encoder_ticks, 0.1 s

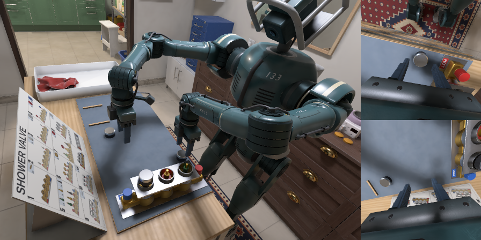R joints 94 27 -93 77 -86 89 -126, 543 -130 152, 0 1 -100, 6 100 1, 55. L joints 97 4 -109 104 93 -70 95, 337 -49 73, -1 0 -100, 6 100 0, 59. Torso joints 423. Base. Camera 738 408 649, -50 -63 -59, -83 54 13
3112,2350,985,2924,1065,3056,613,55,3156,2096,807,3233,3112,1247,3126,59,423,0,0,2048

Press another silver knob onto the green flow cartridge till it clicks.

3099,2432,981,2949,1053,3047,556,55,3150,2095,802,3232,3103,1253,3128,59,423,0,0,2048
